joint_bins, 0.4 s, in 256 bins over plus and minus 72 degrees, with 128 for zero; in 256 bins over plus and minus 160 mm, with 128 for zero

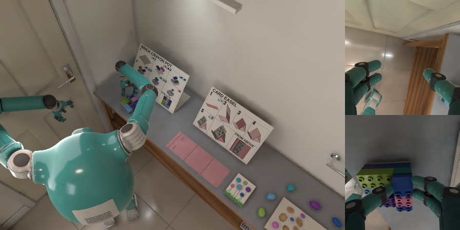R joints 72 47 -60 61 80 -99 96, 518 -303 829, -27 -8 -96, 36 -93 -2, 26, tips 0 -21 145, 12 22 146, -12 22 146. L joints 105 57 -95 124 75 -63 -137, 424 89 942, 30 -12 -95, 59 -76 28, 66, tips 0 43 146, 12 -41 146, -12 -41 146. Torso joints 476. Base. Camera -543 -228 2281, 49 -17 -85, -30 -95 2

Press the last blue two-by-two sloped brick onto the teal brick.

127 127 127 128 126 129 128 22 128 128 128 128 127 127 128 128 127 128 128 128 128 128 128 128 134 128 128 128 128 128 128 128 128 128 128 128 128 128
